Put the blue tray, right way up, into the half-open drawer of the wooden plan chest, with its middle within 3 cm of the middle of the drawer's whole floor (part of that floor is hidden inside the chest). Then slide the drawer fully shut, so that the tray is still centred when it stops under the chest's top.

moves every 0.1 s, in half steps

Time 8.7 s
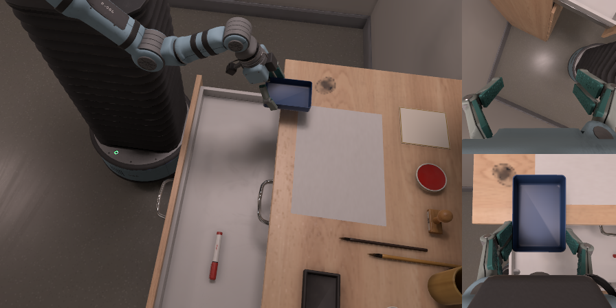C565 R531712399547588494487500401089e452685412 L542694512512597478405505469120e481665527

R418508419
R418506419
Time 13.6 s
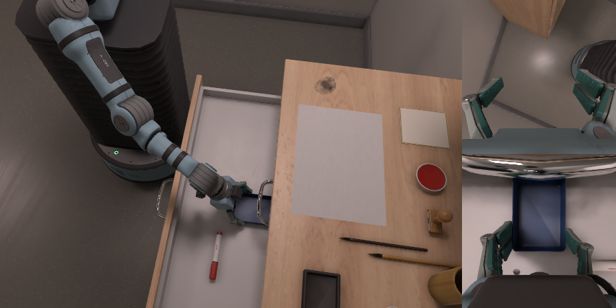C565 R513767334547588494488500401089e440702374 L542723512513597479405506469120e481695527

R502502499
hold
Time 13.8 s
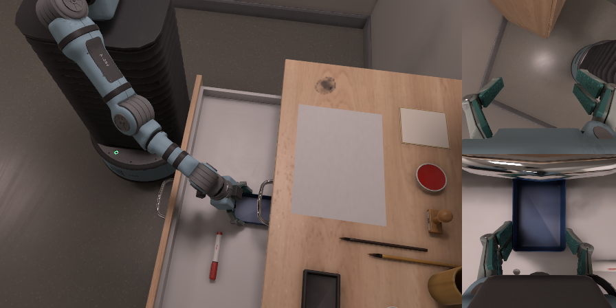C565 R513767335546588494487500401089e441701374 L542723512513597479405506469120e481695527

hold
R500502500500500500518
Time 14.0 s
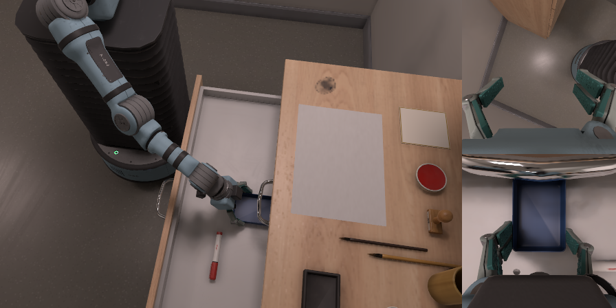C565 R513767334546588494487500401089e441701374 L542723512512597479405505469120e481695527

hold
hold
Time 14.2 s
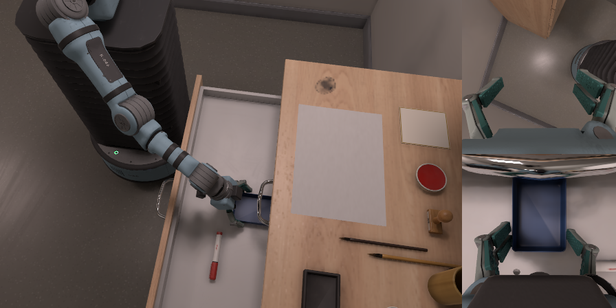C565 R513767334546588494487500401105e441701374 L542723512512597479405505469120e481695527

hold
R499498498
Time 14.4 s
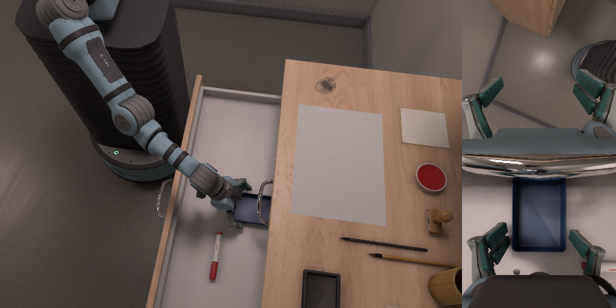C565 R514767334546588494487500401107e441701374 L542723512512597479405505469120e481695527

R492494499
R481486501
